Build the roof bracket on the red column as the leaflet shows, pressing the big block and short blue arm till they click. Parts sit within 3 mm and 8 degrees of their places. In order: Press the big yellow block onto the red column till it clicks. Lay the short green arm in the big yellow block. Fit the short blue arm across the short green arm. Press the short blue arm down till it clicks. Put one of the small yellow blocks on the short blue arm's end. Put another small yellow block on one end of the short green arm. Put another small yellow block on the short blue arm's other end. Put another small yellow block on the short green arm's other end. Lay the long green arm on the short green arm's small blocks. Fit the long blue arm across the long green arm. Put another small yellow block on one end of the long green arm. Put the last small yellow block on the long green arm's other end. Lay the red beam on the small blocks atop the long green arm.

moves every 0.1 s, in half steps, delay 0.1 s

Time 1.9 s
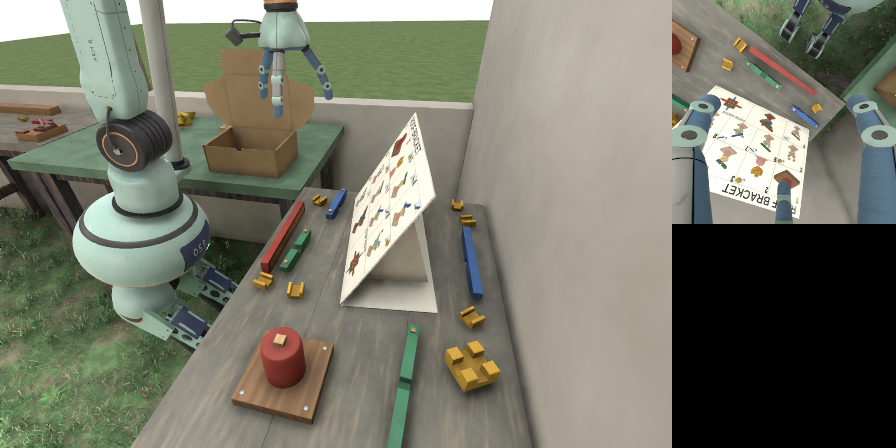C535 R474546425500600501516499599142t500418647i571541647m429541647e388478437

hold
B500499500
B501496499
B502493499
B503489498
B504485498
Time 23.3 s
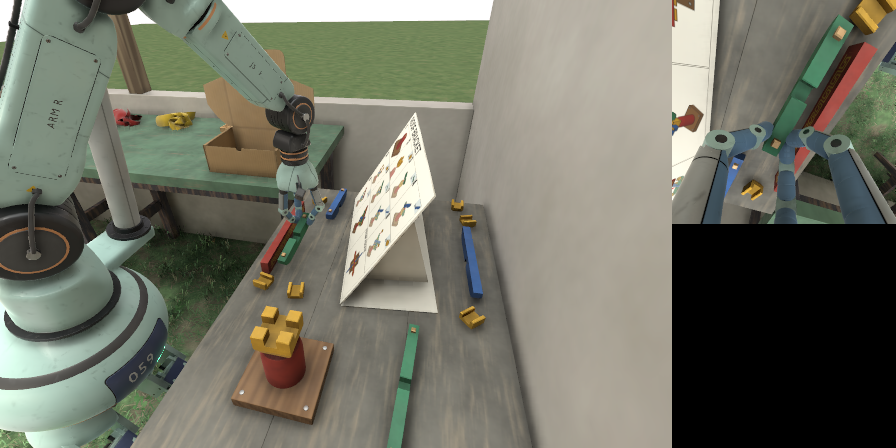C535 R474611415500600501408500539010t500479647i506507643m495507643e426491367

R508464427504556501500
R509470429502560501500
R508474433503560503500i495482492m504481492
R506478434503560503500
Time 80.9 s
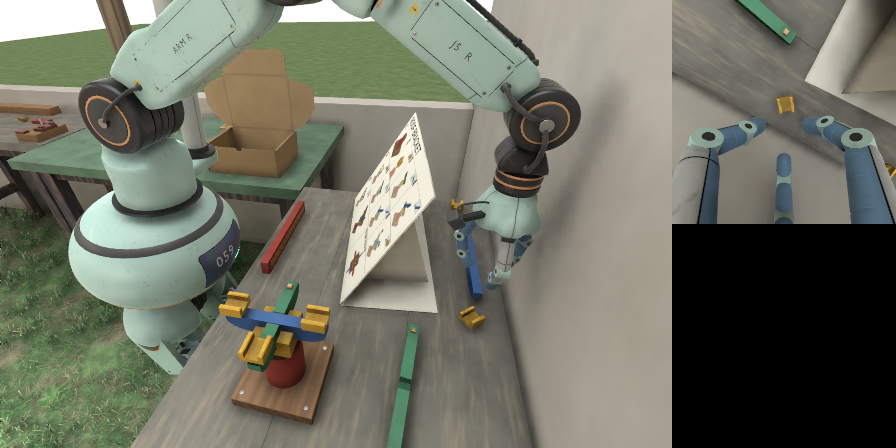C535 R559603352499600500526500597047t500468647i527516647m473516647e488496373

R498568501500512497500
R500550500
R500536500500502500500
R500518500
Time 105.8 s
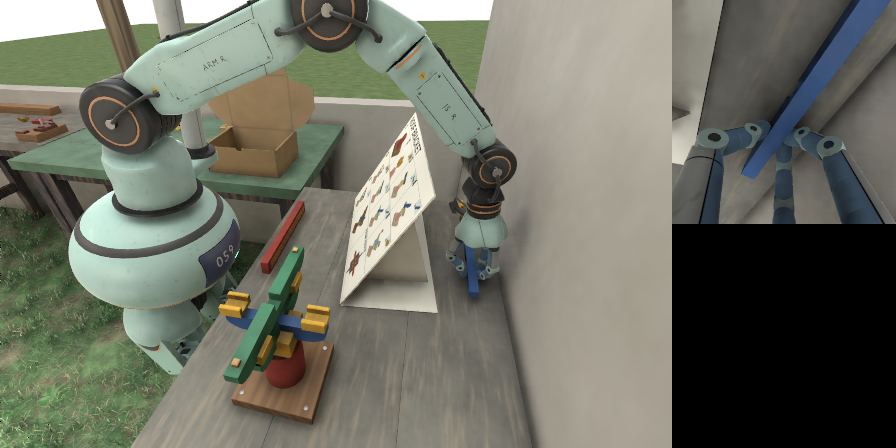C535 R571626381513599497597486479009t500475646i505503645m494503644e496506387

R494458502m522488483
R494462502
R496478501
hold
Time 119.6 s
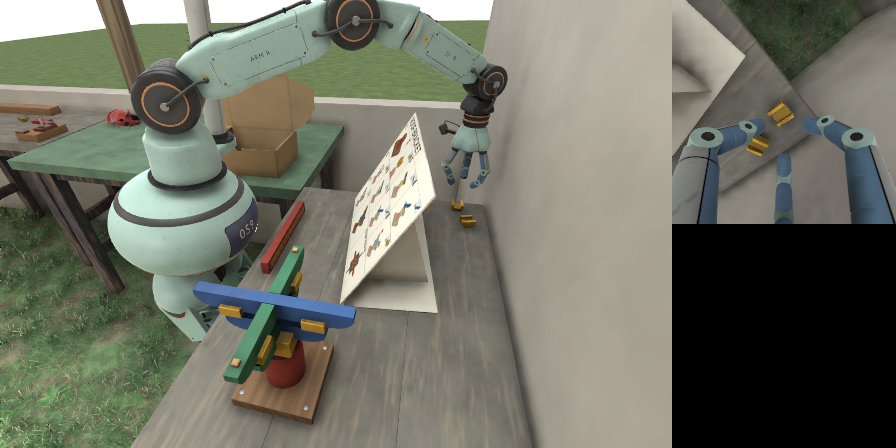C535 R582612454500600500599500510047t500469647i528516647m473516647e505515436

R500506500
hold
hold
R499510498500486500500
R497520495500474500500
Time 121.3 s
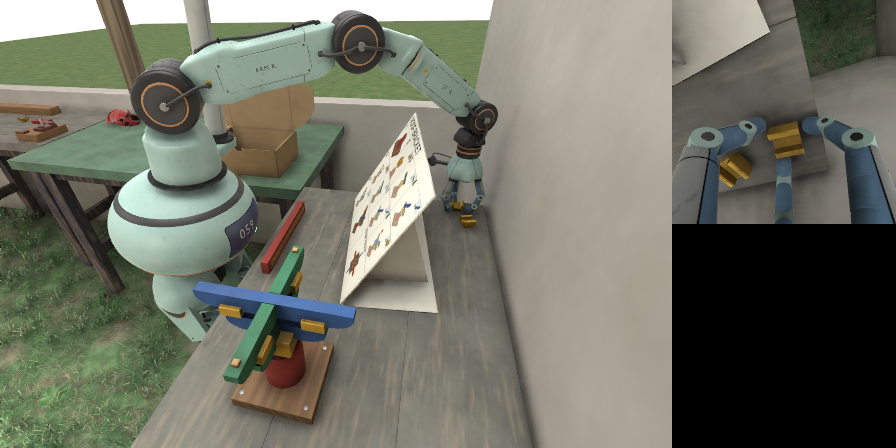C535 R581629452500600500588500547047t500469647i528516647m473516647e507524436

Rt500512500i489494500m510494500
Rt500512500i489494500m510494500
Rt500502499i497498499m503498499
Rt500504497i493496496m507496496
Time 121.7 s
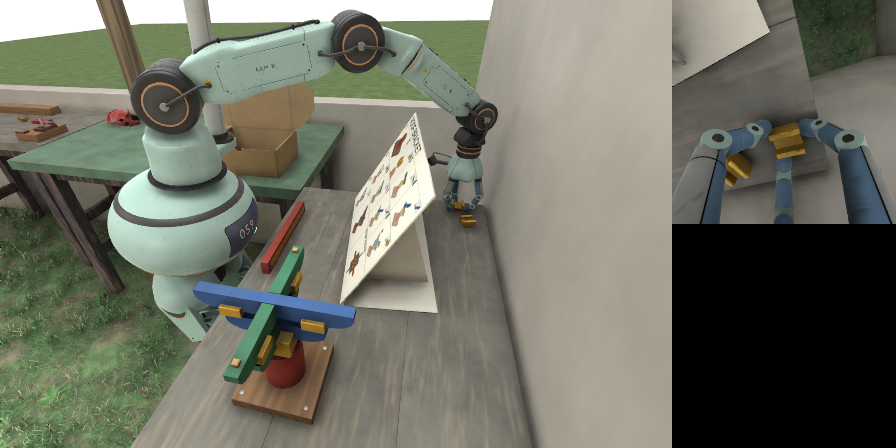C535 R581628452500600500588500547035t500475648i522513648m478513648e507524436

Rt500508496i489493494m511494494
R500496500
R500480500t500508497
R500464500
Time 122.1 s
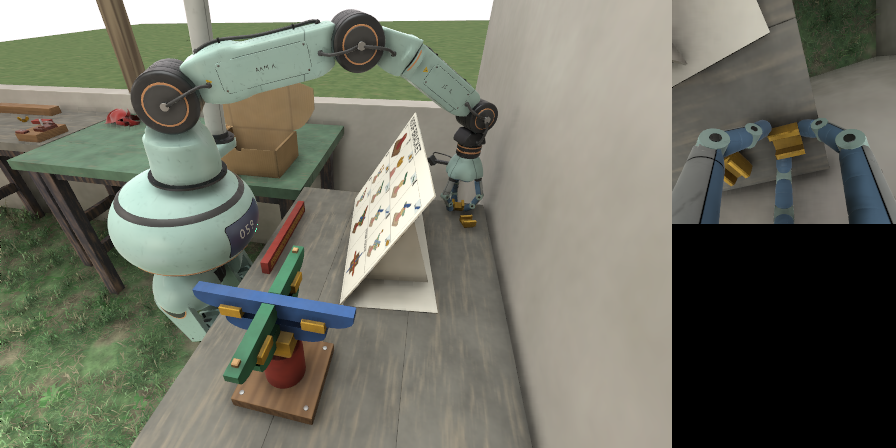C535 R581627452500600500588500547034t500475647i522512647m479512646e507523436

R500458500m509494496
R500464500
R500478500
hold
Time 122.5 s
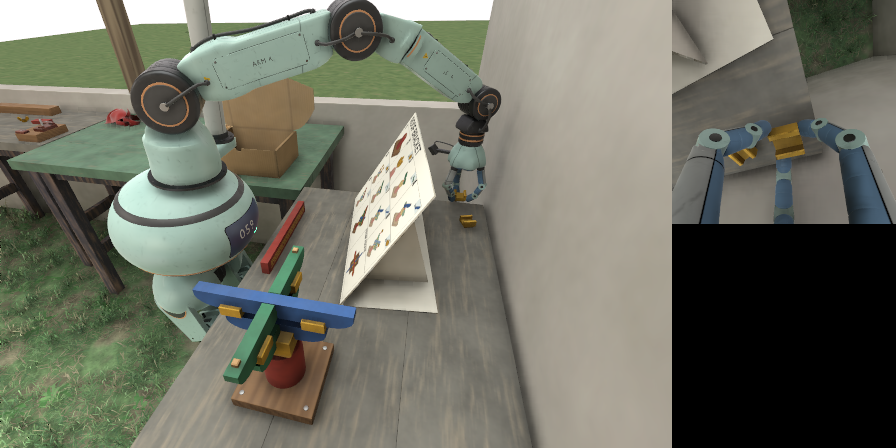C535 R581620452500600500588500547034t500475646i522512647m478512646e505518436

hold
hold
R499478491
R497452482
R495424469
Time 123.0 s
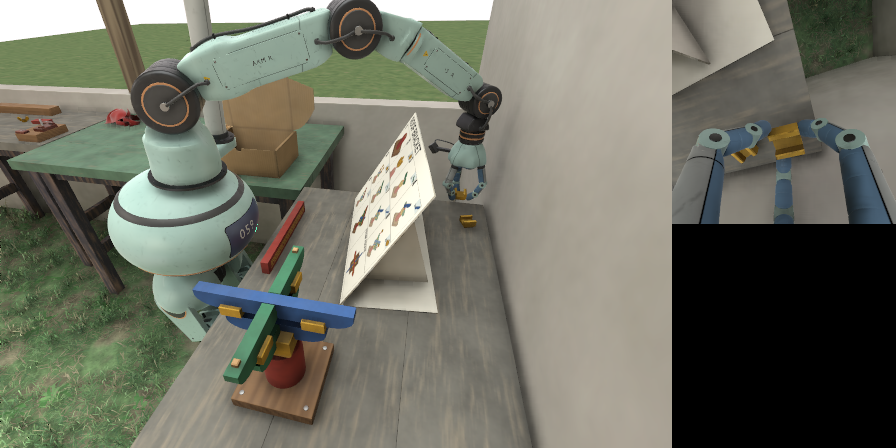C535 R581616451500600500588500547034t500475646i522512647m478512646e504514435

R493408459
R491394453
R491390450
R493390449
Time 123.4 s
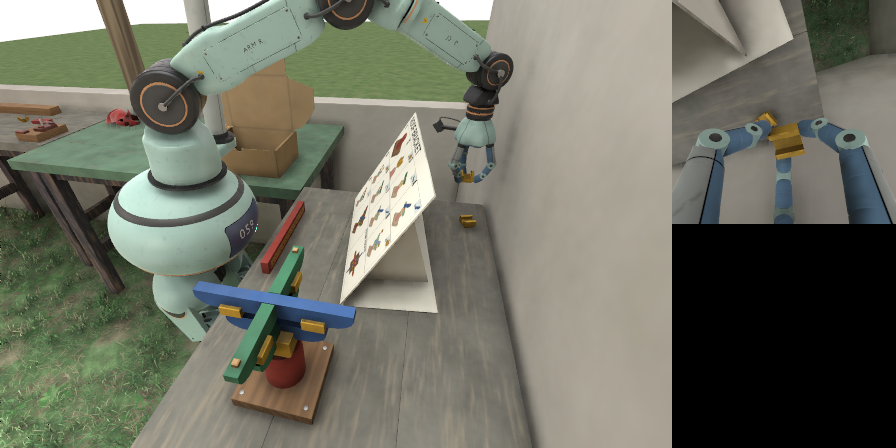C535 R579596442501600500588499547034t500475646i522512647m478512646e499499429

R491392450
R485392447
R475396441
R462410436498498501500
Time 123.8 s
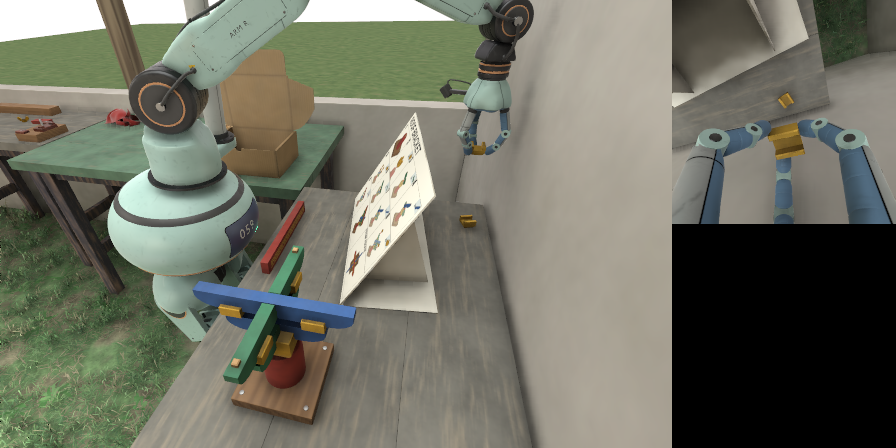C535 R576573431501600500588499547034t500475646i522512647m478512646e491487423

R446422431
R428442426
R417460424i491493495
R409474425500500503500
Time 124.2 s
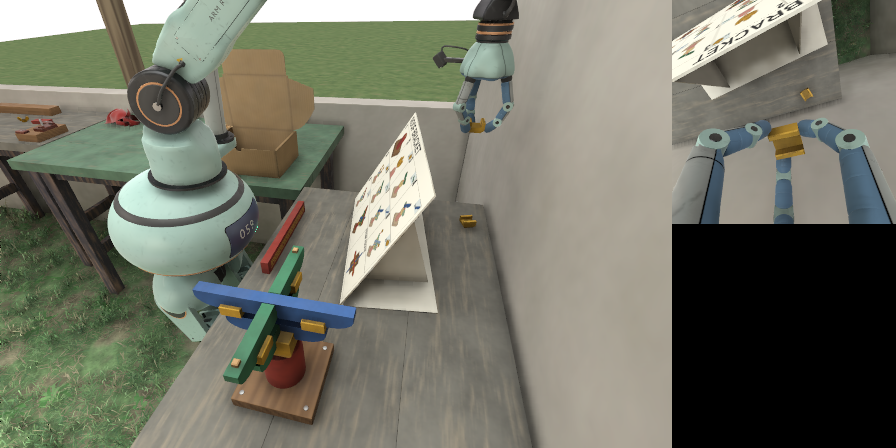C535 R564558415501600500588499548034t500475646i522512647m478512646e477472416

R406482427
R405484428
R405484428
R403486426500498503500
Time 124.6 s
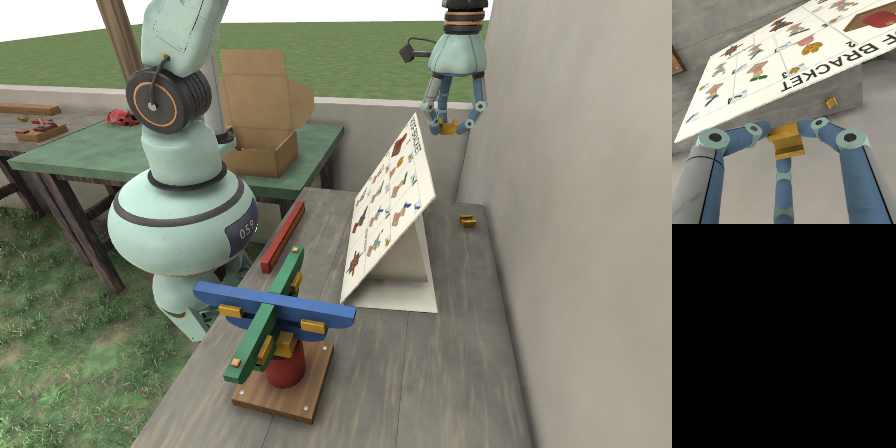C535 R543554399500600500588500548034t500475647i522512646m478512646e460461411

R403486426
R405486425
R405486425
R406486427
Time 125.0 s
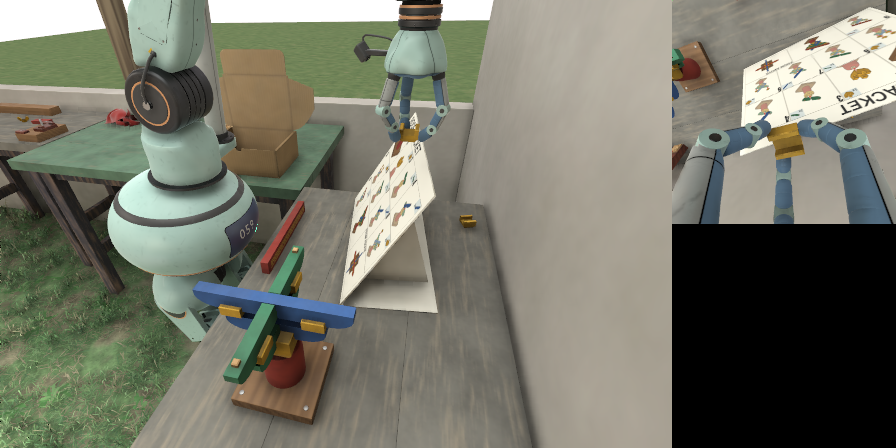C535 R523551383500600500587500549034t500475647i522512646m478512646e445454410

R405484428
R405484428
R405488425
R405498425500498503500
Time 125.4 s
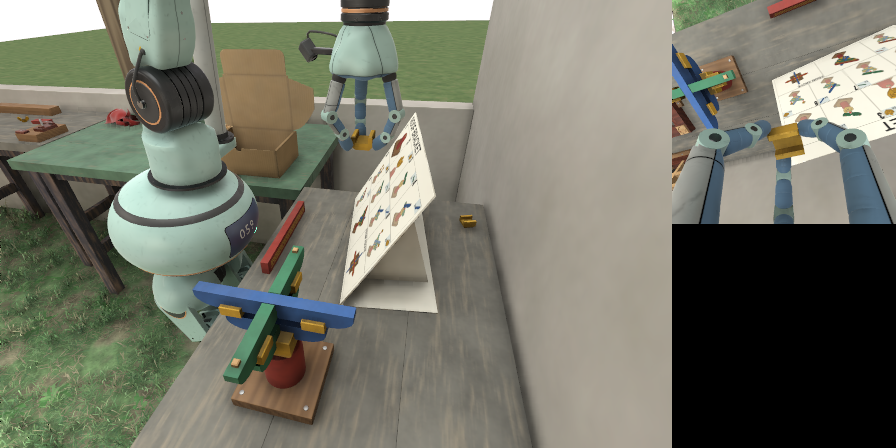C535 R502547368500600500587500549034t500475647i522512646m478512646e434451411

R409514427
R422548438
R441578451t500509496i491494496m508493496
R466596470
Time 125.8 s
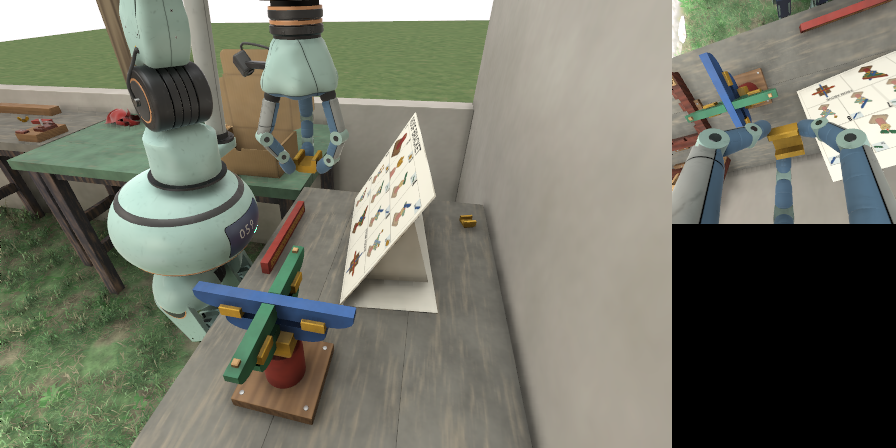C535 R484554354500600500587500549034t500475647i522512646m478512646e432451409

R485600486
R495588496
R499572498
R500554500
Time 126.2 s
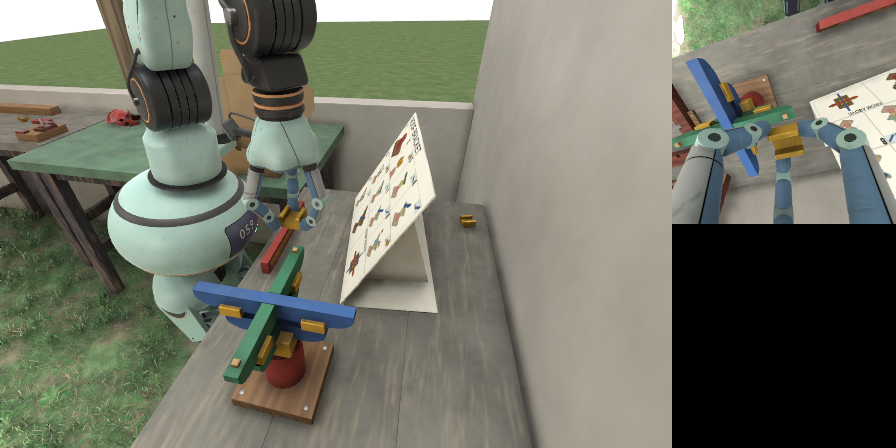C535 R481574351499600500587501549034t500475646i522512646m478511646e440454400

R500536500
R500518500
hold
R500500500
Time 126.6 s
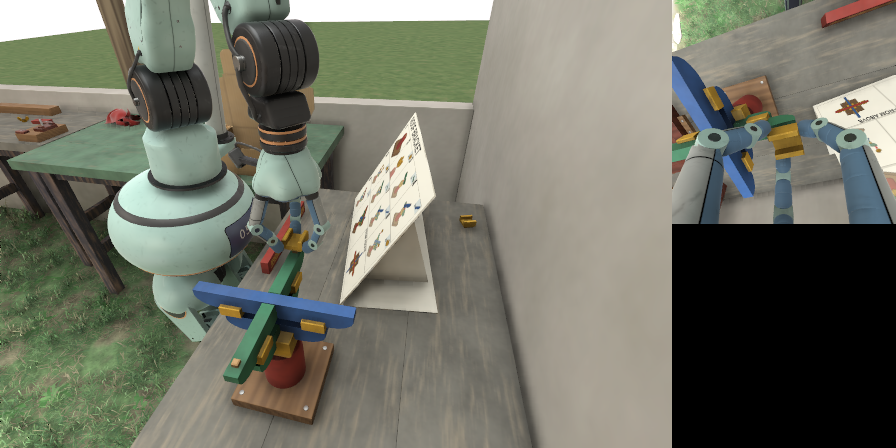C535 R481580351499600499587501549034t500475646i522512646m478511646e442456397

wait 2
R498502501497498500500
R497506502i492493497m509494496
R498508501499498498500
R500510500
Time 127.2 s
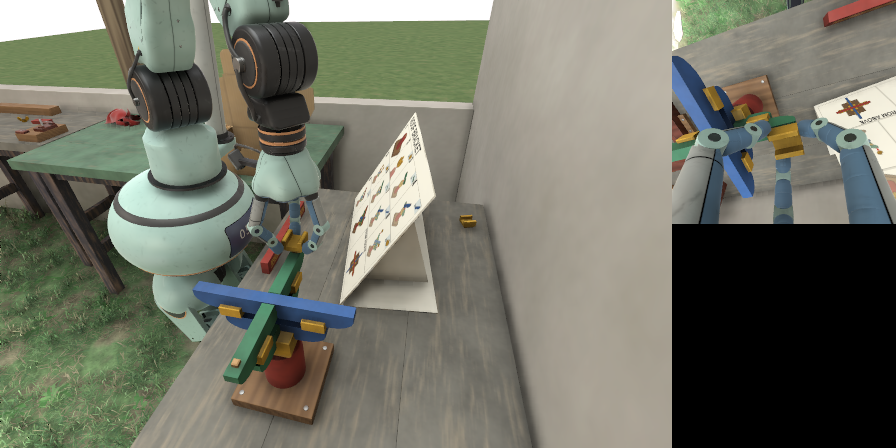C535 R480581351499600498586502550034t500475646i522512646m478512646e442456398

R499508498
R498506501
hold
hold
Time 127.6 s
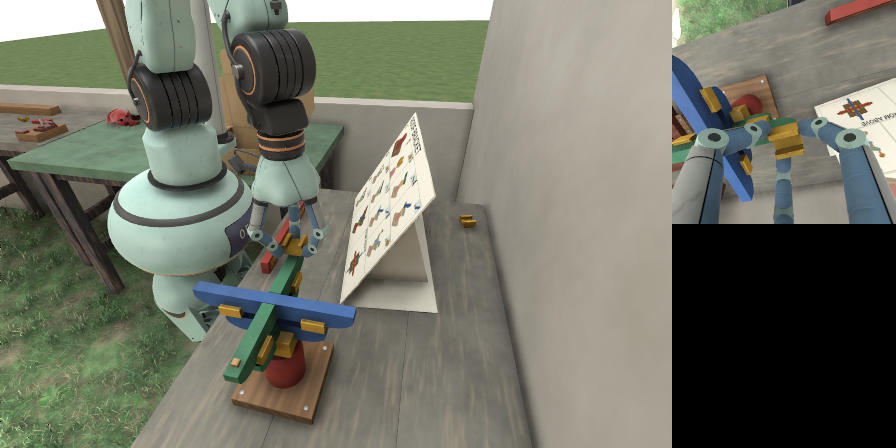C535 R480582351500600498586501551034t500475646i522512646m479512646e443456397

hold
Rt500504498i496497498m504497498
Rt500501500i499500500m501500500
Rt500498500i502501500m498501500
Rt500496500i504502500m496502500
Rt500496500i504502500
Rm497502500
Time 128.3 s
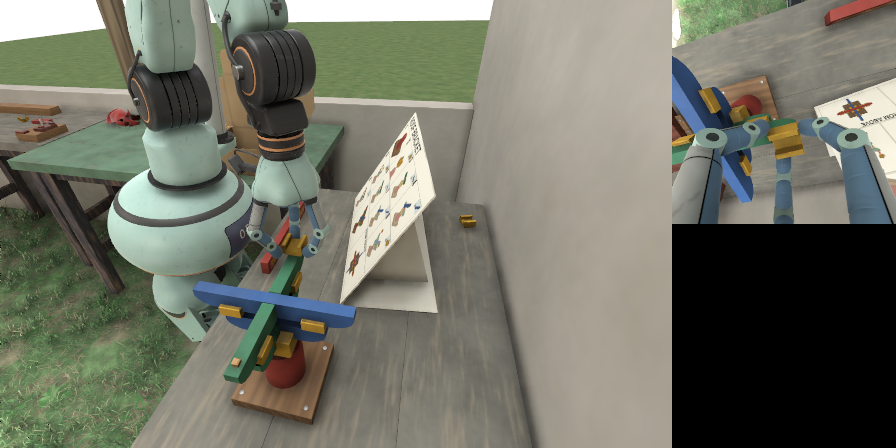C535 R480582351500600498586501551040t500472646i525513646m476513646e443456397

Ri502502500
Rt500499500m498501500
R502486499t500499500m499501500
R502464499
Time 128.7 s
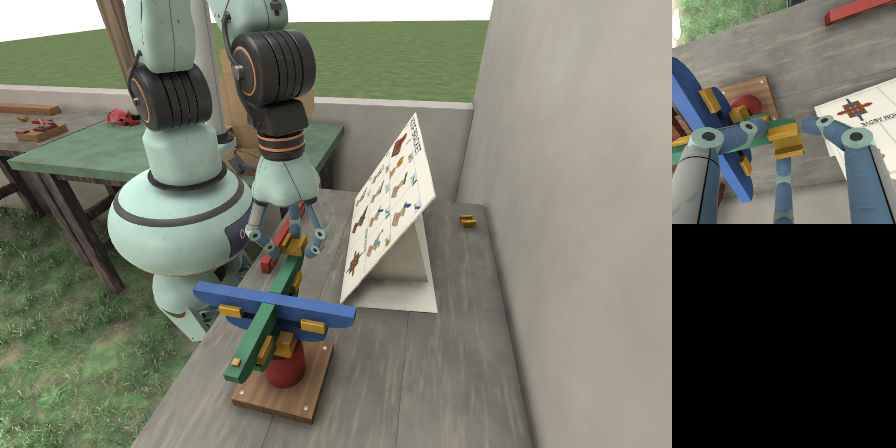C535 R480581351500600498586501551046t500469646i527515647m473515646e442456398

R500434500500502500500
R499406498500506500500
R504390502497510500500
R513386508497514500500
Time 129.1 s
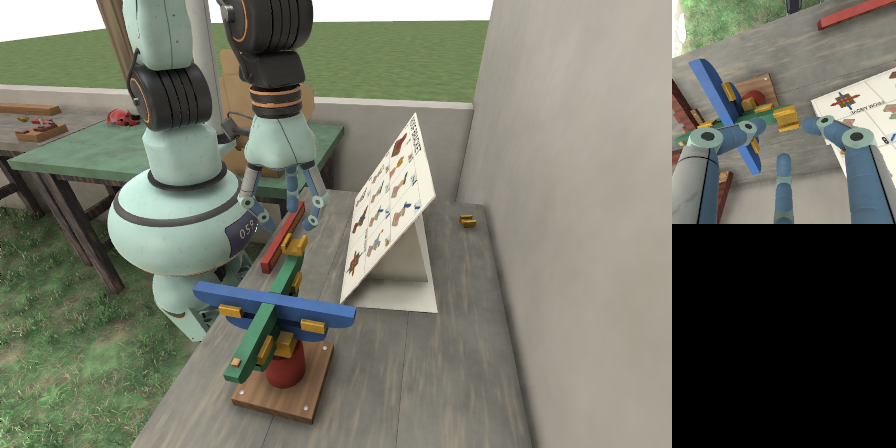C535 R481563351500600497588501547047t500469646i528515647m473515646e434452407

R532396521500520500500
R558416537500524500500
R580446551500524500500
R595478560499526498500
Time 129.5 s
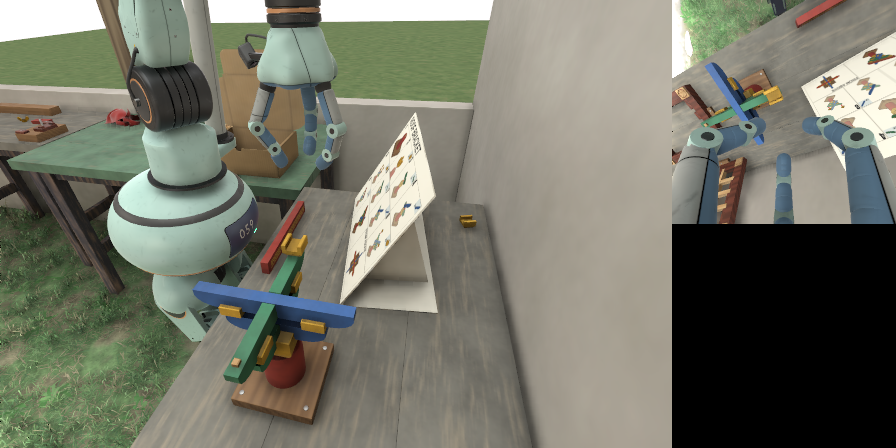C535 R491545358500600496595501532047t500469646i528515647m473515646e430451413

R602502565500526497500
R604514566500526497500
R604520566500526497500
R604520566500526497500
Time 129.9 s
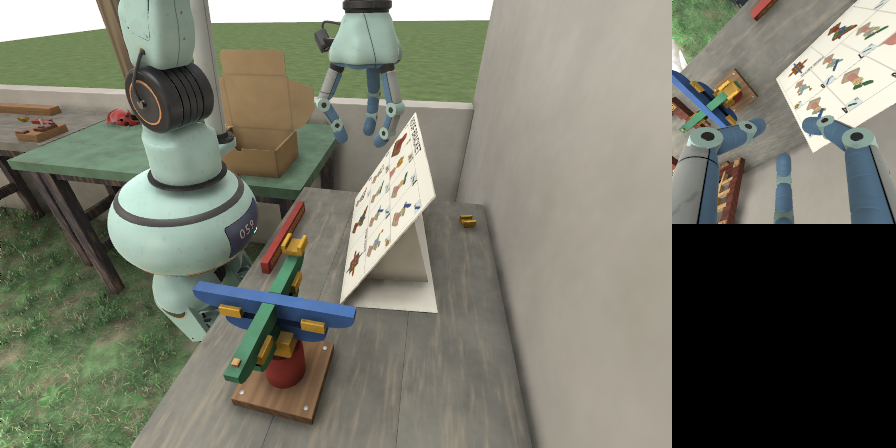C535 R513546372500600495599501513047t500469646i528516647m473515646e440453410

R604520566499526496500
R602520567499526496500
R599522567500526497500
R600528569500526497500
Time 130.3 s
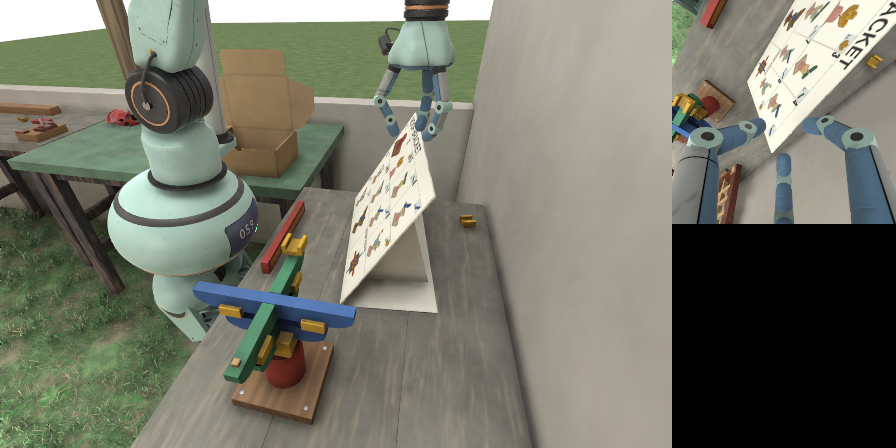C535 R534550387500600495600500493047t500469646i527516647m473515646e455458410

R596538569499526496500
R590550571501526494500
R581560572501526494500
R573568571499526496500
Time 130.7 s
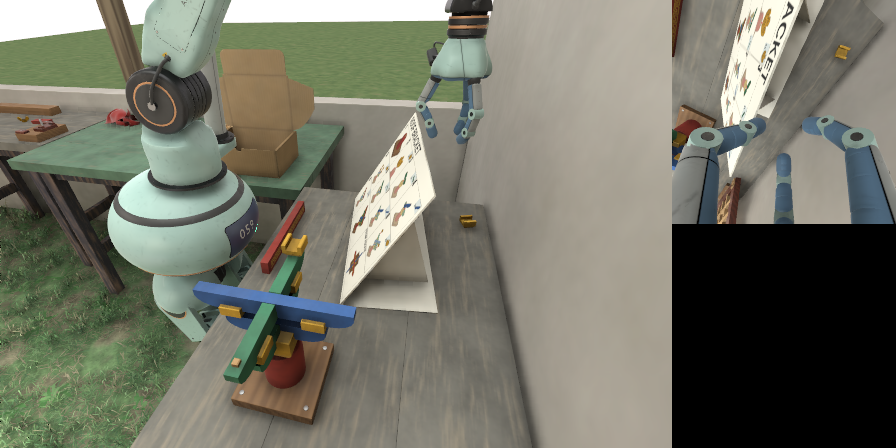C535 R553559402500600494597498474047t500469646i528516647m473515646e472468413

R566576568499526496500
R560584568500526497500
R558588567500526497500
R556588568501526494500
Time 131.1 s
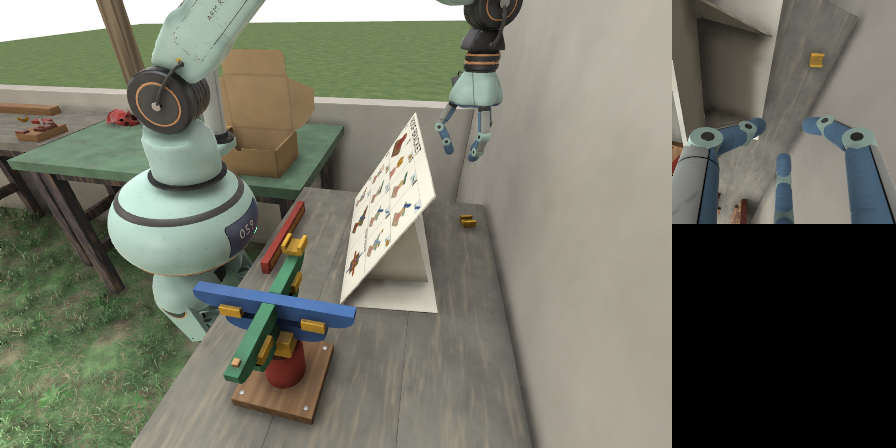C535 R567576417500600493590497456047t500469646i528516647m473515646e486481419

R555592567501524494500
R551592562499524496500
R544596552500522497500
R536596541500518497500
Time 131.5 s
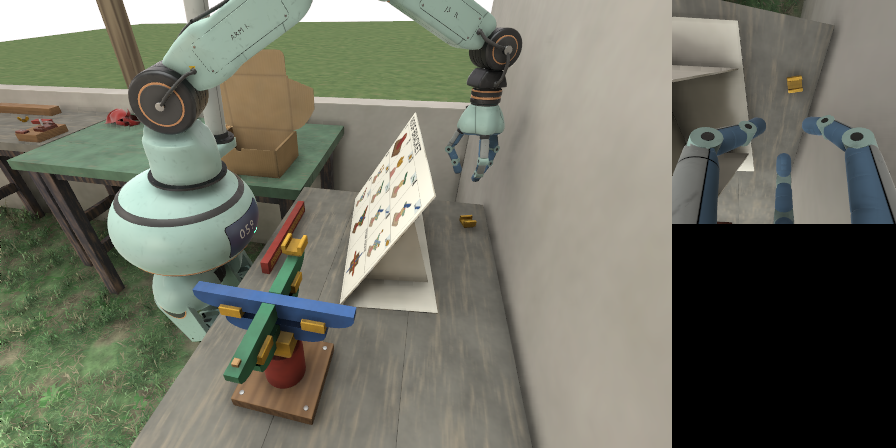C535 R578595430501600493580495440047t500469646i528516647m473515646e498497426

R526590526500512497500
R515578514500508497500
R505562504500506497500
R502544499
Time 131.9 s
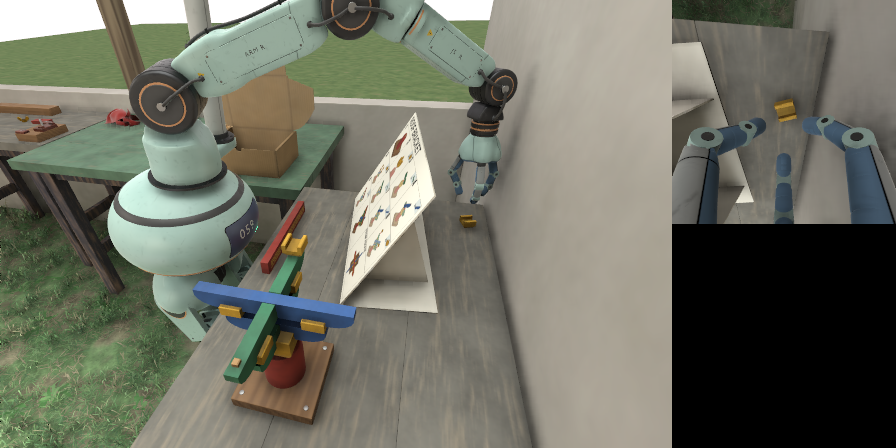C535 R582612434501600493575494434047t500469646i528516647m473515646e504510428

R500530497
hold
hold
hold
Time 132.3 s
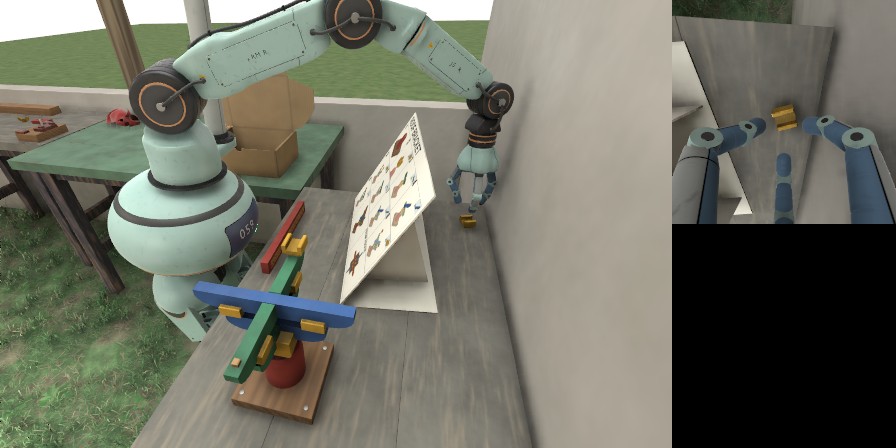C535 R582615433502600493575494434047t500469646i528516647m473515646e505512428

R500522500502500499500
R501544502
R503552500
R502548499
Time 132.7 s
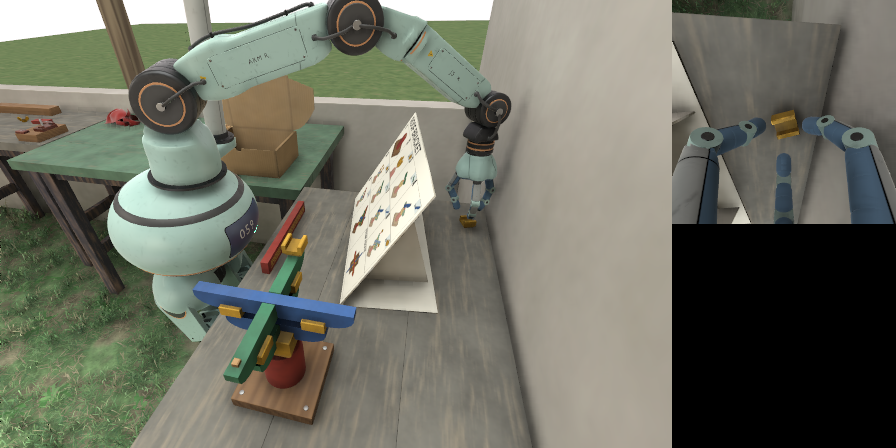C535 R582623433502600494575494434047t500469646i528516647m473515646e506517428

R500538497
R499526498
R500512500
hold
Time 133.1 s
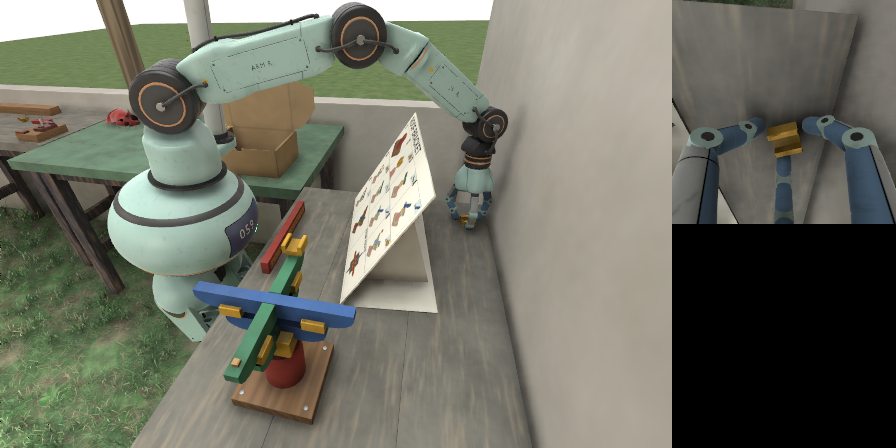C535 R582629433502600494575494434047t500469646i528516647m473515646e507521428

hold
R500500500t500505500i495497500m505498500
Rt500511500i490494500m510494500
Rt500511500i489494500m510494500
Rt500501499i497499499m502499499
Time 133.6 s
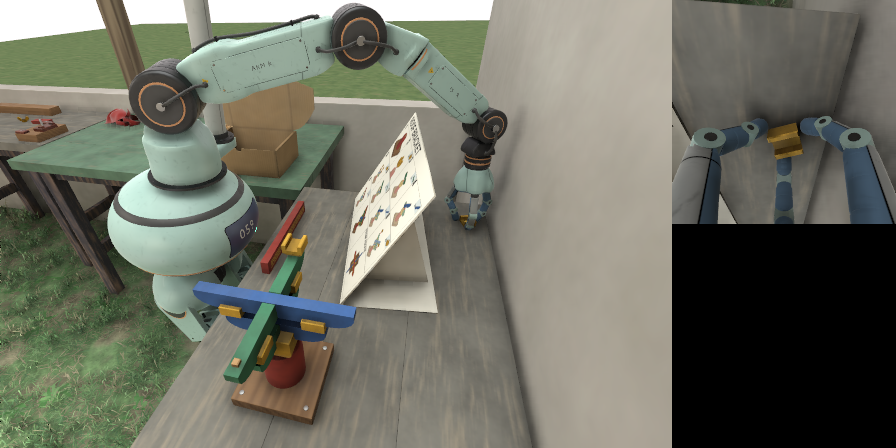C535 R582629433502600494575494434036t500475647i523513647m478513647e507521428

Rt500503498i494497497m505497497
Rt500507496i490494494m510494494
R500498500
R500480500t500508497
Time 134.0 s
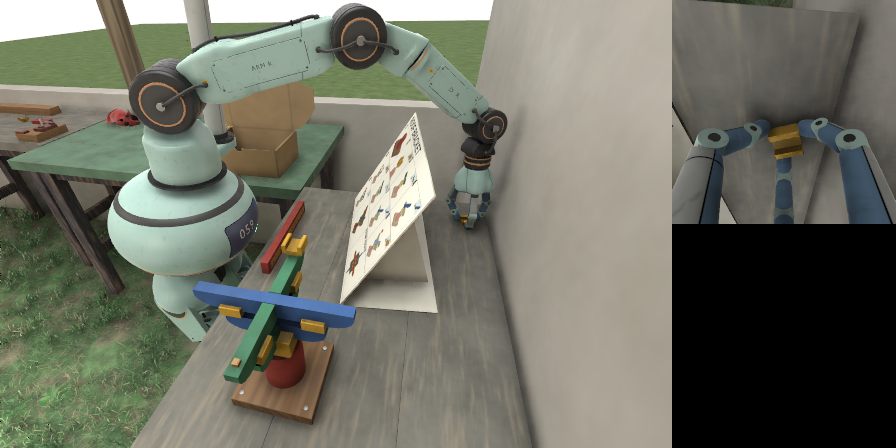C535 R582629433502600494575494434034t500475646i521512646m478512646e507521428

R500464503
R500458503
R500464503
R498478501
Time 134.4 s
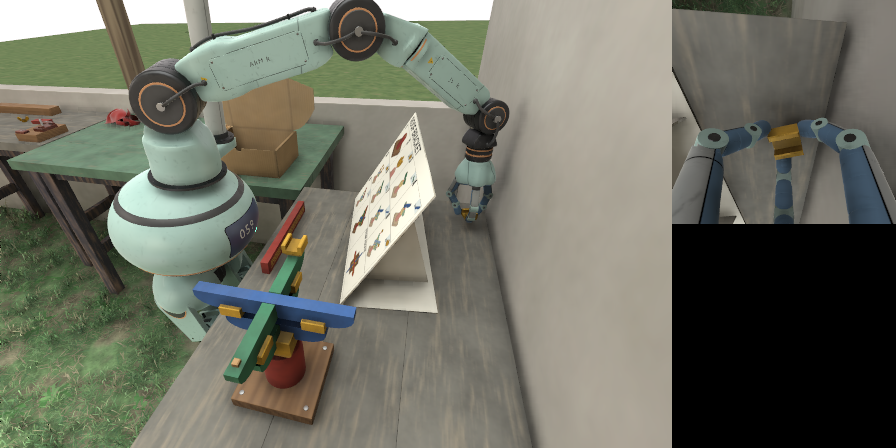C535 R582622433503600494575494434034t500475646i521512646m479512646e506515428

R500492500
hold
hold
R500474503500498500500
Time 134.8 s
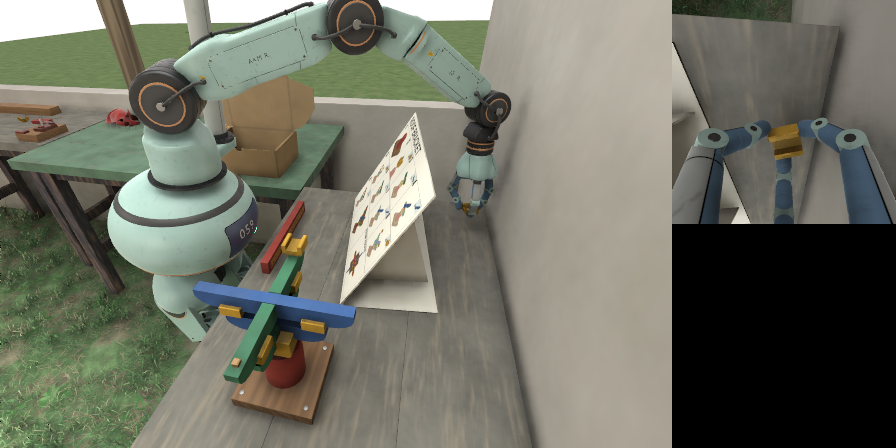C535 R582620434502600494575494434034t500475646i521512646m479512646e506515428

R497446502500496500500
R489416495500494500500
R481400484500490500500
R468396462500486500500i492494496m508495497
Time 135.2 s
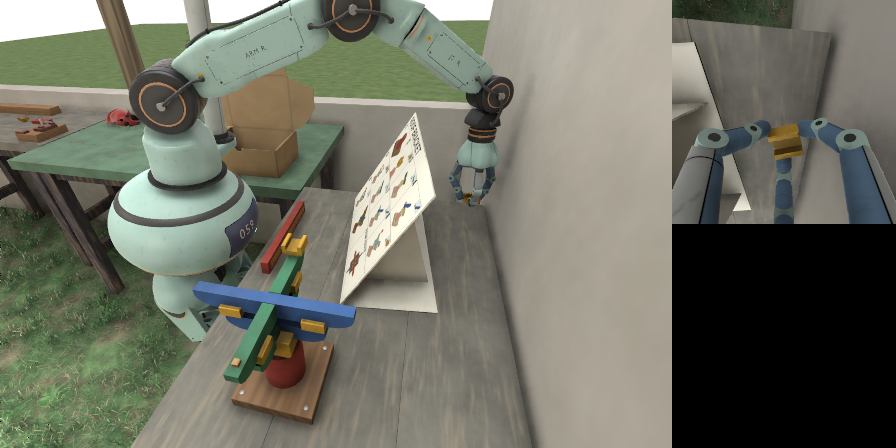C535 R580607433503600494577494437034t500475646i521512646m479512646e501502427

R453404445500484503500
R446410435500482503500
R447412432500480503500
R447412432500480503500
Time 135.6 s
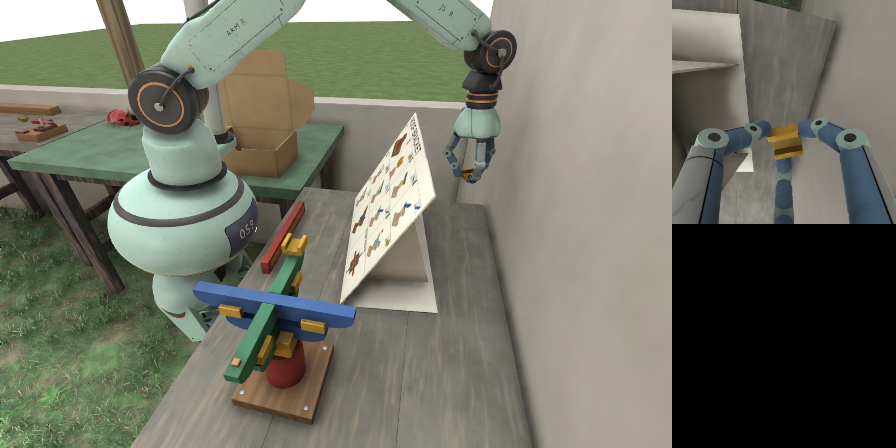C535 R571586421504600494585494447034t500475646i522512646m479512646e489483420

R444412432498480501500
R444412432498478501500
R445414429500478503500
R441422427500478503500
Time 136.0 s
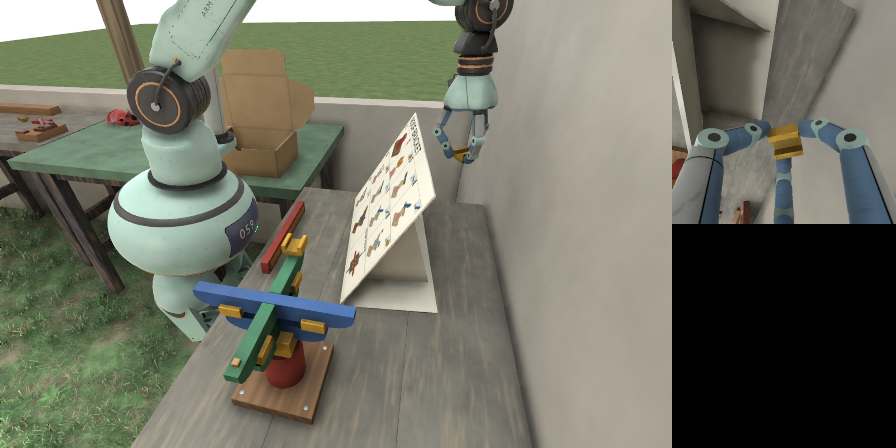C535 R559567407505600494592493462034t500475646i522512646m479512646e474470414

R437432422500478503500
R428454416500480503500
R423474410500480503500
R422486408498478501500
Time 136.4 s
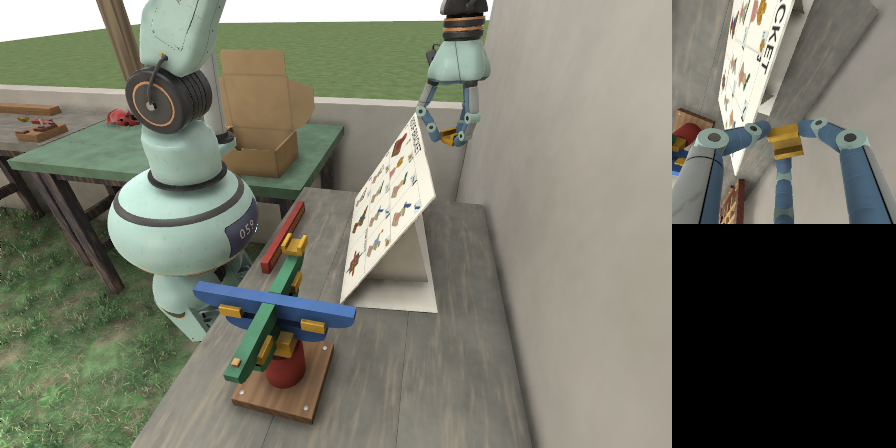C535 R544555389505600495597494477034t500475646i522512646m479512646e460461409

R419488408498478501500
R417488407500478503500
R418488406500480503500
R418488406500480503500
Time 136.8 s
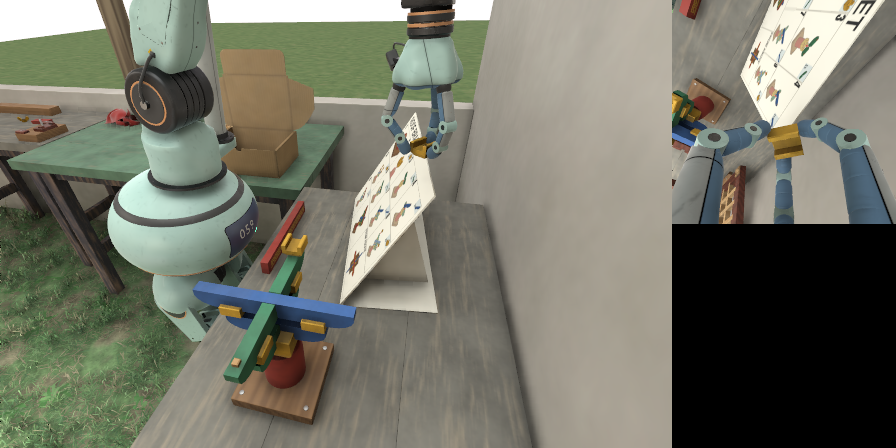C535 R527552369505600496600494493034t500475646i522512646m479512646e449457405

R419488408498478501500
R419490408498478501500
R419490408500478503500i492494497m508494497
R418490406500478503500
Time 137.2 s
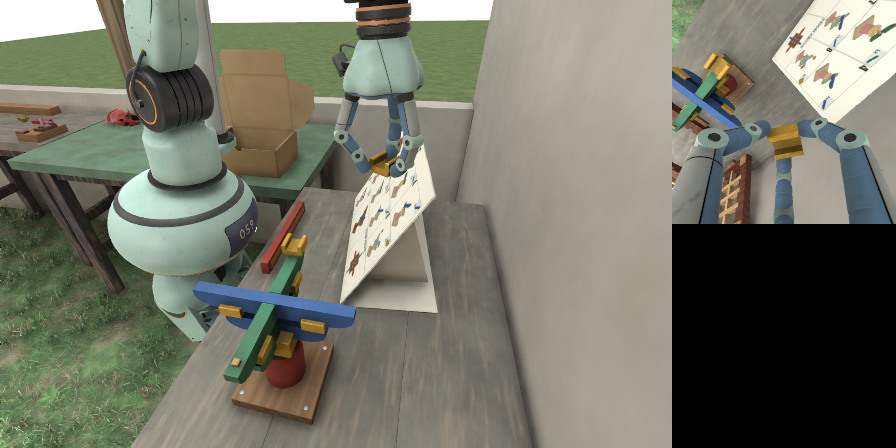C535 R509550349506600497599494509034t500475646i522512646m479512646e443455401

R419488408498480501500
R421488409498480501500
R419488408500478503500
R418490406500478503500
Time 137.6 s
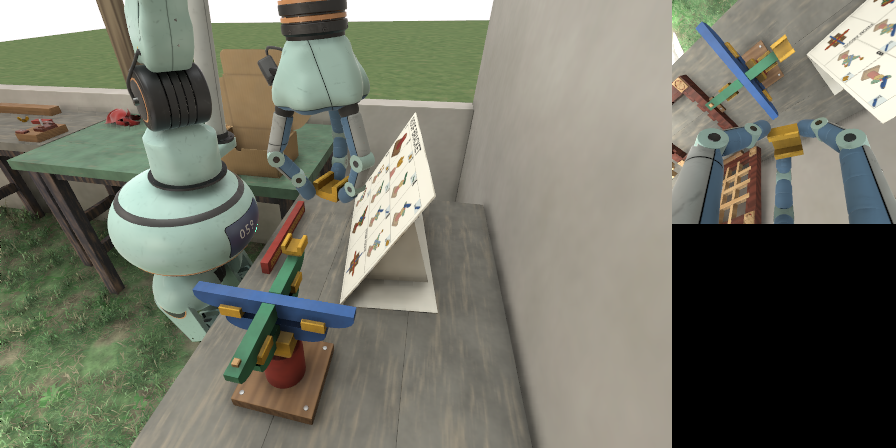C535 R492547329506600498597494525034t500475646i522512646m479512646e439456395

R418490406500478503500
R419494408498480501500
R426506413498480501500
R446546438500480503500
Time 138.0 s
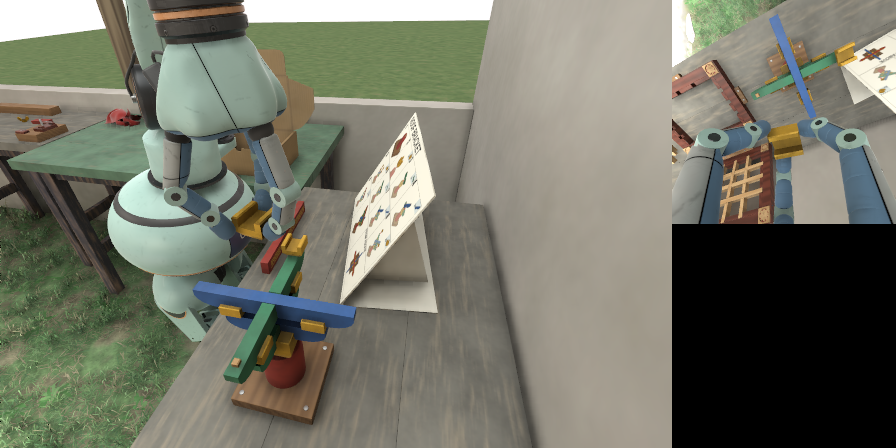C535 R474545309506600499592495540034t500475646i522512646m479512646e437459385

R470590465498482501500
R490608485498486501500
R498604497498490501500
R500590500498492501500
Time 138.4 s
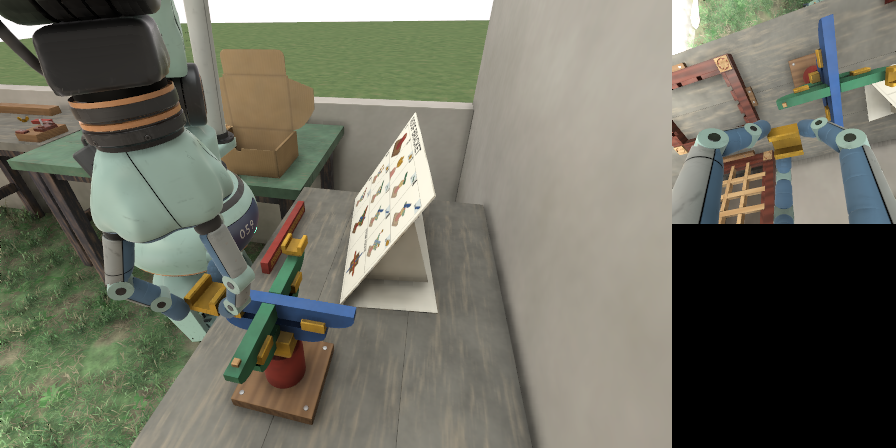C535 R468564302506600499586496551034t500475646i522512646m479512646e439464375

R500574503
R501554502500498500500
R501536502
R500518500
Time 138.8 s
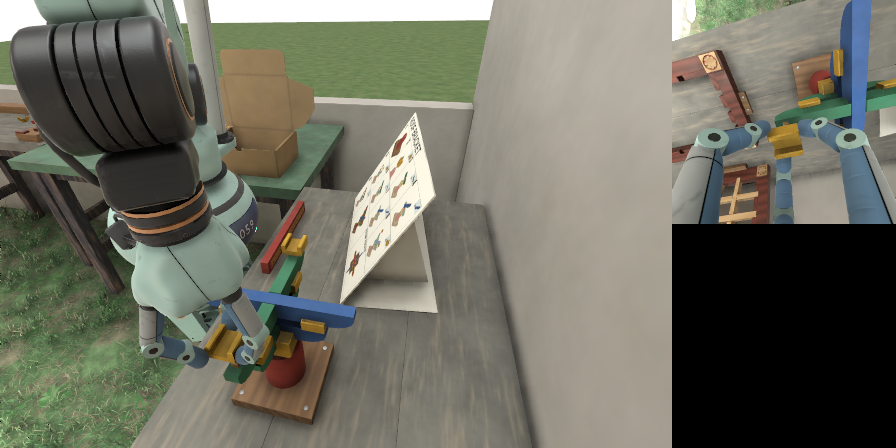C535 R468578302505600500584496554034t500475646i522512646m479512646e441468370

R500506500
Rt500509497i493494497m507493497
hold
hold
